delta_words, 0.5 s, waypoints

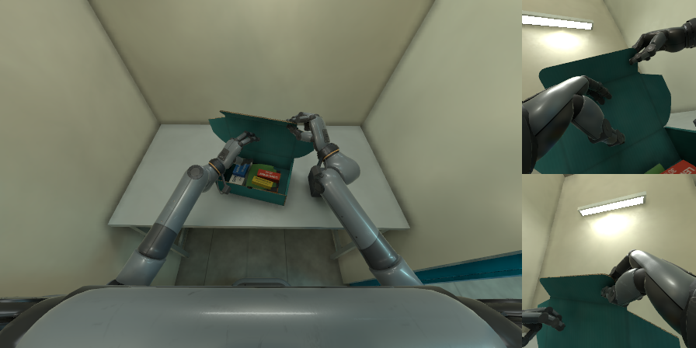R 99 366 465, -73 29 62, 14 -82 55, 0, tips 18 39 123, 24 53 126, 6 50 125, -14 43 57. L -33 486 464, 68 49 55, -23 85 -48, 72, tips 17 -3 124, 28 -92 125, 6 -92 125, -13 -40 67. Base. Head 0 54. Camera 678, 0 81 58, 100 0 0

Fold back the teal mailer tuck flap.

R right 1 down 12 away 2 tipaway 1 tipright 1 open 1t502527487i498479491m500486492r500500500 L left 83 up 9 tipnear 16 cw 1 tipright 2 close 17t500493500i499510500m500511500r500501500 B500500500
